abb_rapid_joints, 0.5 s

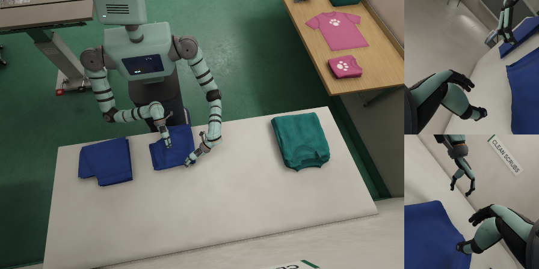R joints 40 12 -61 109 19 -108 98, 436 48 125, 35 1 -94, 92 15 35, 49, tips 13 8 104, 17 70 106, 3 70 105. L joints 34 27 -10 80 96 -71 -32, 572 156 126, 23 -34 -91, -47 78 -41, 50, tips 13 -8 104, 17 -71 105, 3 -70 105. Torso joints 300. Base. Camera 828 179 1147, -37 6 -93, 17 99 0
T_ROB_R: MoveAbsJ [39.9,12.2,-60.8,109.2,18.9,-108.1,97.7], vmax, fine, tool0;
T_ROB_R: g_MoveTo 49.3;
T_ROB_R: Set_thumb [12.9,8.5,104.5];
T_ROB_R: Set_index [17.5,70.3,105.6];
T_ROB_R: Set_middle [3.4,70.4,105.3];
T_ROB_L: MoveAbsJ [33.9,27.3,-10.1,79.8,95.6,-70.6,-32.1], vmax, fine, tool0;
T_ROB_L: g_MoveTo 49.8;
T_ROB_L: Set_thumb [12.6,-8.0,104.4];
T_ROB_L: Set_index [17.5,-70.5,105.4];
T_ROB_L: Set_middle [3.3,-70.2,105.4];
Set_torso [300.3];
Set_base [0.0,0.0,0.0];

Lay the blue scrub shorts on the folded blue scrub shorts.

T_ROB_R: MoveAbsJ [37.0,-0.6,-61.7,95.5,5.7,-118.9,112.3], vmax, fine, tool0;
T_ROB_R: g_MoveTo 49.4;
T_ROB_R: Set_thumb [13.0,8.6,104.5];
T_ROB_R: Set_index [17.5,70.5,105.6];
T_ROB_R: Set_middle [3.4,70.1,105.2];
T_ROB_L: MoveAbsJ [29.0,26.2,-4.6,79.0,97.4,-65.0,-39.5], vmax, fine, tool0;
T_ROB_L: g_MoveTo 49.9;
T_ROB_L: Set_thumb [12.7,-7.6,104.3];
T_ROB_L: Set_index [17.4,-70.7,105.4];
T_ROB_L: Set_middle [3.3,-69.8,105.4];
Set_base [0.0,-0.2,0.0];
